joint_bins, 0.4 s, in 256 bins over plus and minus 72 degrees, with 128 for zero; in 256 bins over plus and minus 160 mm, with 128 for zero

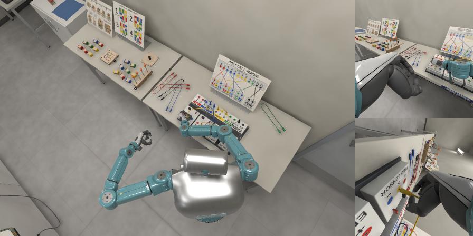R joints 72 -8 -93 68 1 -79 25, 600 55 902, 60 -60 -53, 71 71 0, 7, tips 17 31 107, 18 63 108, 6 43 74. L joints 67 112 -69 131 127 -26 18, 378 322 1063, 6 -70 -71, -100 -9 0, 9, tips 18 -30 106, 18 -64 107, 6 -44 74. Torso joints 300. Base. Camera -86 18 2387, 40 8 -91, -10 -99 -13

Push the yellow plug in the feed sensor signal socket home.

128 128 128 128 128 128 128 0 128 131 128 129 122 128 128 128 128 128 128 128 128 128 128 128 24 128 128 128 128 128 128 128 128 128 128 128 128 128
